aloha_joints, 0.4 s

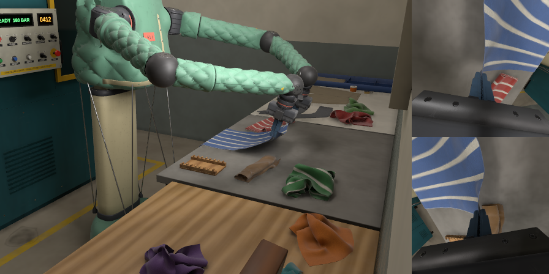R joints 76 29 -88 81 90 -93 -42, 837 -114 906, -27 -2 -96, 96 6 -27, 2. L joints 80 30 -94 82 92 -91 -35, 827 124 911, -28 5 -96, -96 -6 27, 2. Torso joints 757. Base. Camera 1350 -1549 1393, -47 82 -32, 86 51 2
[1.389, 0.529, -1.641, 1.438, 1.614, -1.597, -0.608, 0.02, 1.322, 0.514, -1.540, 1.409, 1.563, -1.619, -0.734, 0.02, 0.757, 0.000, 0.000, 0.000]

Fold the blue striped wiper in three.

[1.367, 0.476, -1.637, 1.308, 1.631, -1.619, -0.686, 0.01, 1.308, 0.458, -1.538, 1.278, 1.580, -1.642, -0.808, 0.00, 0.757, 0.000, 0.000, 0.000]
